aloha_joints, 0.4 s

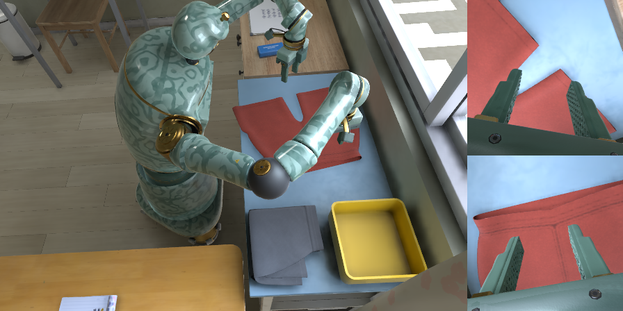R joints 137 38 -96 90 152 -124 -9, 593 -204 924, -1 -1 -100, -97 -25 1, 50. L joints 134 30 -87 108 153 -119 81, 496 93 917, -1 -1 -100, 65 76 -1, 50. Torso joints 100. Base. Camera 370 -754 1695, -6 55 -83, 100 2 -6
[2.341, 0.515, -1.515, 1.885, 2.675, -2.085, 1.409, 0.46, 2.384, 0.659, -1.672, 1.567, 2.658, -2.162, -0.154, 0.45, 0.100, 0.000, 0.000, 0.000]

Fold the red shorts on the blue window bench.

[2.210, 0.464, -1.443, 1.664, 2.609, -2.221, 1.046, 0.46, 2.321, 0.597, -1.656, 1.452, 2.589, -2.146, -0.211, 0.45, 0.100, 0.000, 0.000, 0.000]
